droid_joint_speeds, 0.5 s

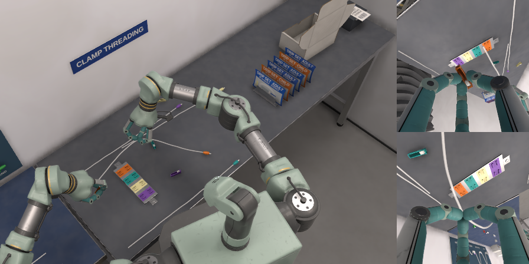R joints 91 5 -84 56 -104 100 66, 579 68 152, -13 37 -92, -67 65 35, 2, tips 0 -9 132, 8 4 133, -8 5 133. L joints 62 66 -46 118 -109 99 36, 439 253 169, 16 -50 -85, 95 30 0, 7, tips 0 15 147, 7 -7 146, -7 -7 146. Torso joints 261. Base. Camera -276 265 1368, 53 -27 -81, -44 -90 2

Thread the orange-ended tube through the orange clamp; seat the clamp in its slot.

[0.01, -0.08, -0.01, -0.21, 0.03, 0.03, -0.14, 1.00, 0.000, 0.000, 0.000, 0.000, 0.000, 0.000, 0.000, 0.000, 0.000, 0.00, 0.00, 0.00, 0.00, 0.00, 0.00, 0.00, 1.00, 0.000, 0.000, 0.000, 0.001, 0.000, 0.000, 0.000, 0.000, 0.000, 0.000, 0.000, 0.000, 0.000]
